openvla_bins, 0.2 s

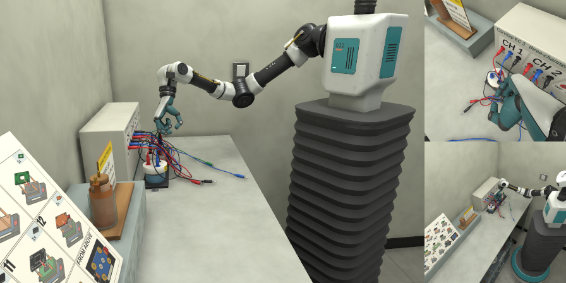R -136 -34 1130, 56 83 2, -80 55 -25, 5, tips 17 32 106, 18 62 108, 6 43 74, -10 40 66, -21 39 59. Base. Camera 512, 0 -95 -33

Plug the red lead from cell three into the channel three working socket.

142 150 120 108 87 129 15 128 128 128 128 128 128 128 128 128 128 128 128 128 128 128 128 128 128
